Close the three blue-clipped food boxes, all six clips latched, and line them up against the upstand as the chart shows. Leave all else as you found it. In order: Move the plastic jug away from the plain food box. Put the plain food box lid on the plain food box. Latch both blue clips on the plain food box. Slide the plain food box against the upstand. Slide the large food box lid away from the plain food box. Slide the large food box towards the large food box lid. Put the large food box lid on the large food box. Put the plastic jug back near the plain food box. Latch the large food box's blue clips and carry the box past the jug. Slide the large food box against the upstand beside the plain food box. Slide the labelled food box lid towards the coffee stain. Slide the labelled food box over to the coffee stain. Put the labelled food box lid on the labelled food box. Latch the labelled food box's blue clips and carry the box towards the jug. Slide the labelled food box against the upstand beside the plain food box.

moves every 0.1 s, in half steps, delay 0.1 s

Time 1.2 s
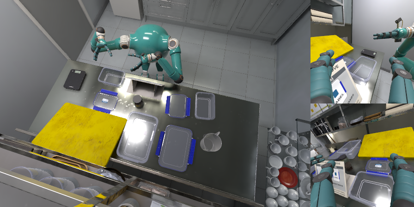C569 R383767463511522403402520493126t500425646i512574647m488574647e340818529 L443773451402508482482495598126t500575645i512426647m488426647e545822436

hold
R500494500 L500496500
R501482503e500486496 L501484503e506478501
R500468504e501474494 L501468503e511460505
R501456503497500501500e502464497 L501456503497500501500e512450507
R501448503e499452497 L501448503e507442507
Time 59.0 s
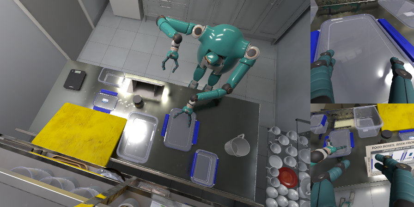C569 R522768432473567431407500537059t500461645i512538647m488538647e509749538 L551841342459560432417505555126t500577645i512426647m488426647e646807402

Lm500503500 B481495500
Lt500498501
hold
Lt500497501
Lm500504502
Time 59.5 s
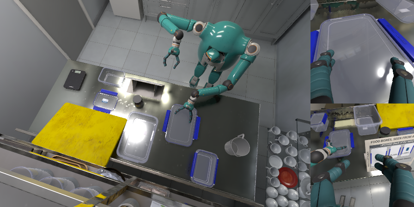C569 R523769435473567431407500537059t500461645i512538647m488538647e511749542 L552841347459561432417505555126t500578644i512426647m488426646e648807406

Lt500496502
Lt500496502
Lt500495502
L505518496t500495502
Lm500505502
hold
L501502498500500500500t500494503m500505503
L506502501501502498500
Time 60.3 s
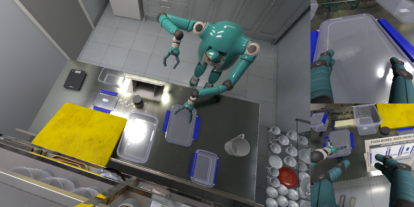C569 R523769436473567431407500537059t500461645i512538647m488538647e511749542 L552841347458561432417504556126t500575645i512426647m488425646e648807406

L520504505500504496500t500495502m500506503
L545508511499504497500t500497501
L564510518501504498500t500498500m500502500
L576514521t500499500m500499499
L581516521t500501500m500498499
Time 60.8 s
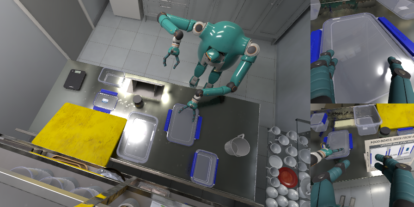C569 R523768436473567431407500537059t500461645i512538647m488538647e511748543 L564841351456561434419505559126t500572647i512426647m488431648e662814404

L585518522t500501500m500497499
L587518523t500502499
L587518523m500495498
L587520523t500502499m500494498
L585520522t500503499m500493497
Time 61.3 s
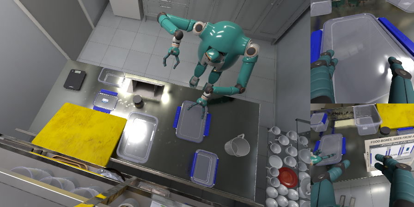C569 R523769436473567431407500537059t500461645i512538647m488538647e511749542 L586841357455560433419506559126t500573646i512426647m488431649e684822405

L585520522m500492497
L587518523m500491496
L589518524t500504499m500490496
L587518523t500504498m500489495
L587518523t500504498m500488495
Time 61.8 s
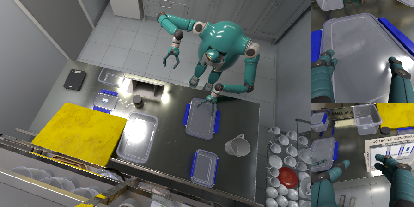C569 R523769436473567431407500537059t500461645i512538647m488538647e511749542 L607841364456560433419506559126t500574646i512426647m488430648e705825410

L584516523m500488495
L576516521505498496500t500504498m500488495
L559516515
L539516510504498498500m500489495
L523516505
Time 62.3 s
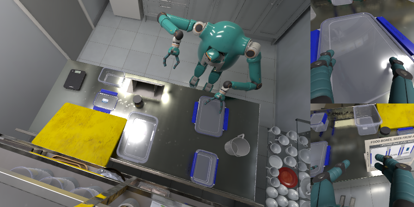C569 R523769436473567431407500537059t500461645i512538647m488538647e511749542 L624841368456560434419505559126t500575645i512426647m488426646e721824415

Lm500490496
hold
Lm500492497
L505512499t500501500
L505506499m500493497
L505496499502498497500
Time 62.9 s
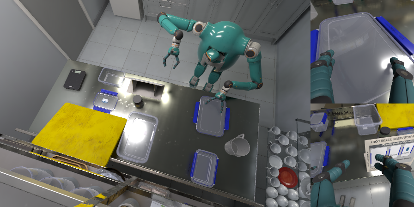C569 R523769436473567431407500537059t500461645i512538647m488538647e511749542 L624841369456561434419505559126t500577645i512426647m488424646e722824415

L504476498t500499500e494488482
L501454494501498498500m500498499e489480472
R500498500 L500440481503494499500t500498501m500505502e481478465
R500496500 L501436463503492499500t500493501i500506500m500513503e475474461
R498492499 L501436440504488500500t500487501i500512500m500518503e469470458
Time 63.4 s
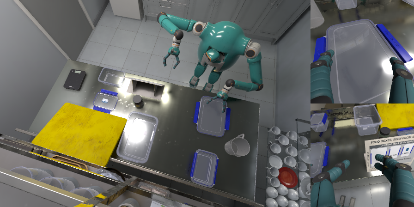C569 R523768436473567431407500537059t500461645i512538647m488538647e511748542 L625828364460563433417506555126t500574645i512428647m488425646e718819408

R498488499 L502440419504484500500t500488500m500514501e466466456
R500484500 L503444406503480502500t500491499i500510499m500511499e463464457
R500484500 L504450397505478503500t500494499i500510499m500510499e461464460
R498482499 L505450393505478503500t500495500i500511500m500511500e457462460
R499482497 L505450393505478503500t500495500i500512500m500512500e454458460
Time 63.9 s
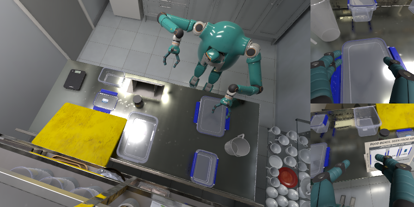C569 R523763436473567431407500537059t500461645i512538647m488538647e511747541 L626812338471565430408501539096t500559645i512446647m488446646e707809396

R501484498 L505452393503478502500t500494500i500512500m500512500e451454461
R500482500 L503446392503478502500t500492500i500512500m500512500e447448463
R500482500 L505448393503478502500t500491500i500512500m500512500e443444467
R500482500 L505448393502478504500t500491500i500511500m500511500e439440470
R498484499 L504450394502478504500t500491500i500505500m500505500e435432472
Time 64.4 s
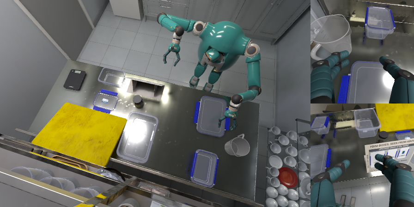C569 R523758436473567431407500537059t500461645i512538647m488538647e510747539 L628798308484568428402496519066t500547646i512464647m488464647e692794386

R498484499 L503452399503478502500t500491500i500504500m500504500e431426474
R500484500 L503456410502480501500t500490500e433424483
R500488500 L503466427502484501500t500497500i500504500m500504500e441432490
R500490500 L502472450499490502500t500499500i500501500m500501500e455448496
R500498500 L502488471500494500500t500497500i500502500m500502500e472470499
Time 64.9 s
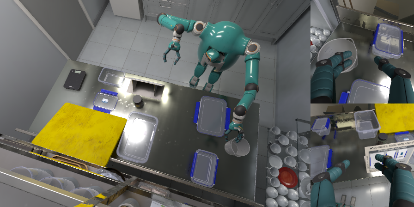C569 R523754435473567431407500537059t500461645i512538647m488538647e510746537 L629788286494571429400494503052t500538646i512468647m488468647e675775382

L501494487t500488498i500508498m500508498e488486500
Lt500496500i500499500m500499500
Li500498500m500498500
Lm500496501
hold
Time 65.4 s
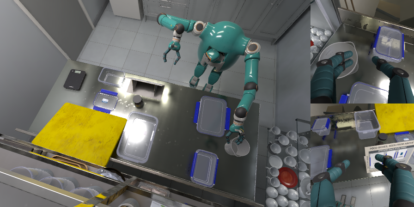C569 R523754435473567431407500537059t500461645i512538647m488538647e510746537 L629787285494570429400494502047t500533646i512469646m488468647e674773382

hold
B501499499
B503496498
R498500499 B506491496
B509486494
B511483491
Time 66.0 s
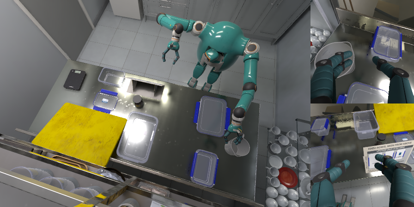C569 R518753437472567431408500538059t500461645i512538647m488538647e506746538 L623787285494570429400494503047t500533646i512469646m488468647e668773381

L496500500 B513479489
B515476488
B517473487
B519470485
B521468484
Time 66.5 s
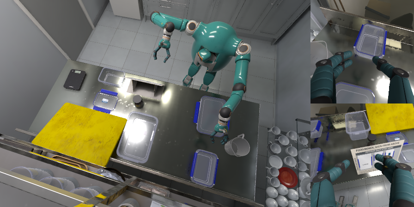C569 R499753443468567433409500542059t500461645i512538647m488538647e492746545 L596787286490570430400494508047t500533646i512469646m488468647e646773380

B522466483
B523464482
B523463481
B523463482
B524462482
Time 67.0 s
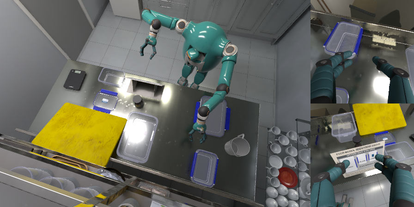C569 R471754453464567435413500549059t500461645i512538647m488538647e472746556 L557787290485570430401494515047t500533646i512469646m488468647e614773381

B524462481
B523463481
B522465482
B521467484
B520469485
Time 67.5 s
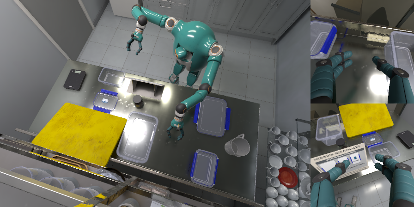C569 R445754466460567438416500555059t500461645i512538647m488538647e453746568 L519787297481570432402494521047t500533646i512469646m488468647e582773383

B519471486
B517473487
B515477488
B513481490
B510484492
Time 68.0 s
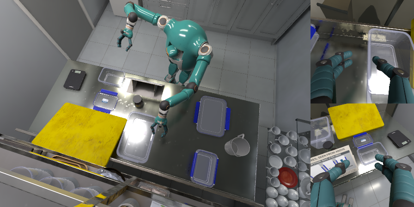C569 R427754475457567440419500559059t500461645i512538647m488538647e439746577 L492787303477570433404494526047t500533646i512469646m488468647e560773386

B507488494
B505492496
hold
hold
hold
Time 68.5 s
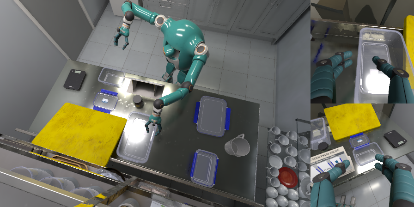C569 R422754478456567440420500560059t500461645i512538647m488538647e436746579 L486787305477570433404494527047t500533646i512469646m488468647e554773387

hold
hold
hold
hold
hold
L500518500
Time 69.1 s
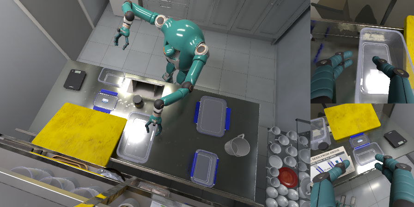C569 R422754478456567440420500560059t500461645i512538647m488538647e436746579 L486787305476570433404494527047t500533646i512469646m488468647e554773387

L500542500
L501576498499502502500
L501598498498502503500
L500604500
L497592501501502503500
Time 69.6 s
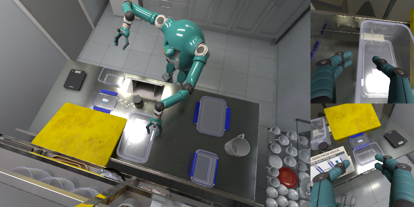C569 R422754478456567440420500560059t500461645i512538647m488538647e436746579 L486805305475570433404493528047t500533646i512469646m488468647e558786389

L496576502
L496556502500500500500
L493536503
L496522502
L497510501
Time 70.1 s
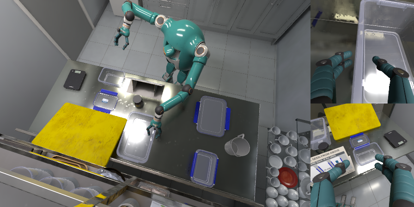C569 R422754478456567440420500560059t500461645i512538647m488538647e436746579 L485821305474570433404492528047t500533646i512469646m488468647e557792391

hold
L500500500
hold
Lt500496500i500504500m500504500
Lt500495500m500505500
Lt500495500i500505500m500505500
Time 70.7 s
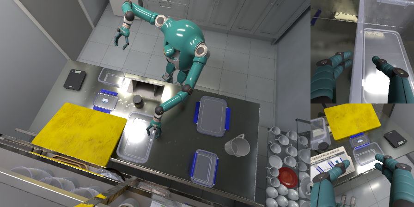C569 R422754478456567440420500560059t500461645i512538647m488538647e436746579 L485822305474569433404492529042t500530646i512471646m488471647e557792391

Lt500495500i500505500m500505500
Lt500495500i500504500m500505500
Lt500495500i500504500m500505500
Lt500495500i500504500m500505500
Lt500495500i500504500m500505500
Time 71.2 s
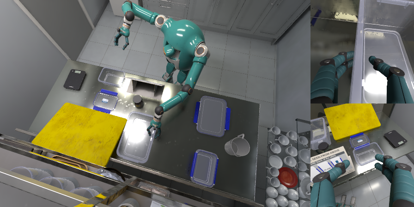C569 R422754478456567440420500560059t500461645i512538647m488538647e436746579 L485822305474569433404492528028t500523646i512477646m488478647e557792391

Lt500495500i500504500m500505500
Lt500495500i500504500m500505500
Lt500495500i500504500m500505500
Lt500495500i500504500m500505500
Lt500495500i500504500m500505500
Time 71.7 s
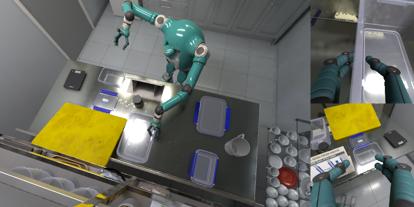C569 R422754478456567440420500560059t500461645i512538647m488538647e436746579 L485822305474569433404492528014t500515646i512483646m488485647e557792391

Lt500495500i500504500m500505500
Lt500495500i500504500m500505500
Lt500495500i500504500m500505500
Lt500495500i500504500m500506500
Lt500500499i500504501
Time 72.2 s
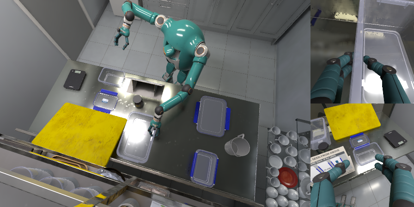C569 R422754478456567440420500560059t500461645i512538647m488538647e436746579 L485822305474569433404492529002t500509646i512489646m488492647e557792391

Lt500501499i500504500m500501499
Li500505500
Lt500494498i500503498m500505498
Lt500485494i500509496m500512496
Lt500478488i500515492m500518492
Lt500477486i500517491m500520490
Lt500477487
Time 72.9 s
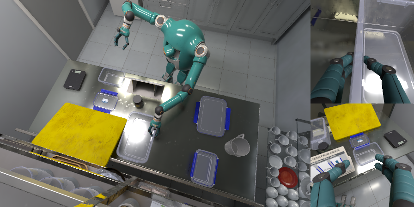C569 R422754478456567440420500560059t500461645i512538647m488538647e436746579 L485822305475570433404492528000t500508645i512493646m488494647e557792391

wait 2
L513498498
L527498493e531506488
L551498486
L566498484
L576498483
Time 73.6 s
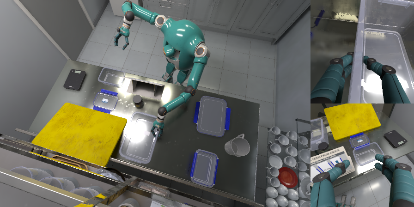C569 R422754478456567440420500560059t500461645i512538647m488538647e436746579 L495822303475569433404493529000t500508645i512494646m488494647e567794388

L577498481
L577500481
L577500481
L578500480
L577500481e563498496
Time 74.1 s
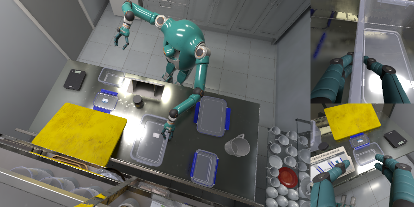C569 R422754478456567440420500559059t500461645i512538647m488538647e436746579 L516821297474569433404493529000t500508645i512494646m488494647e584798386

L576500483e562496498
L571500483e554498500
L555502487
L536500491
L516500496
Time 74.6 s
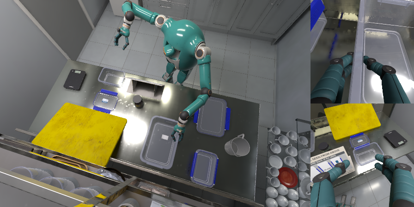C569 R422754478456567440420500560059t500461645i512538647m488538647e436746579 L533821293474569432405493529000t500508645i512494646m488494647e597797386

hold
hold
B499500500
B493498500
B480495500
B466491500
